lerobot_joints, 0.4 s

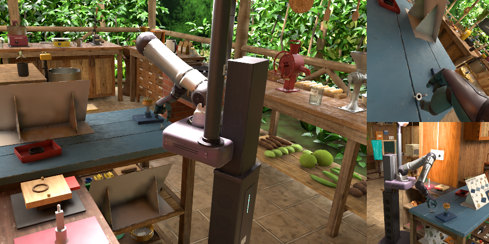R joints 3 63 -58 105 102 75 -129, 465 -243 59, 0 0 -100, 93 37 0, 21, tips 15 22 125, 15 72 125, 6 44 74, -10 40 66, -21 39 60. Torso joints 741. Base. Camera -553 1037 626, 53 -78 -34, -81 -58 5
{"j1.pos": 2.5, "j2.pos": 62.5, "j3.pos": -57.6, "j4.pos": 104.7, "j5.pos": 101.7, "j6.pos": 74.6, "j7.pos": -129.3, "grip.pos": 22, "thumb_x.pos": 15.1, "thumb_y.pos": 22.1, "thumb_z.pos": 124.7, "index_x.pos": 15.0, "index_y.pos": 72.1, "index_z.pos": 125.4, "middle_x.pos": 6.4, "middle_y.pos": 43.6, "middle_z.pos": 73.9, "ring_x.pos": -9.8, "ring_y.pos": 40.4, "ring_z.pos": 66.1, "little_x.pos": -21.4, "little_y.pos": 39.1, "little_z.pos": 59.6, "t1.pos": 741.3, "forward.pos": 0.0, "left.pos": 0.0, "turn_left.pos": 0.0}

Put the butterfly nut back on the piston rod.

{"j1.pos": 5.3, "j2.pos": 66.8, "j3.pos": -53.9, "j4.pos": 102.0, "j5.pos": 103.1, "j6.pos": 75.0, "j7.pos": -134.3, "grip.pos": 14, "thumb_x.pos": 15.1, "thumb_y.pos": 28.1, "thumb_z.pos": 124.7, "index_x.pos": 14.9, "index_y.pos": 67.1, "index_z.pos": 125.4, "middle_x.pos": 6.4, "middle_y.pos": 43.6, "middle_z.pos": 74.0, "ring_x.pos": -9.9, "ring_y.pos": 40.7, "ring_z.pos": 65.9, "little_x.pos": -21.0, "little_y.pos": 39.4, "little_z.pos": 59.5, "t1.pos": 741.3, "forward.pos": 0.1, "left.pos": -0.1, "turn_left.pos": 0.0}
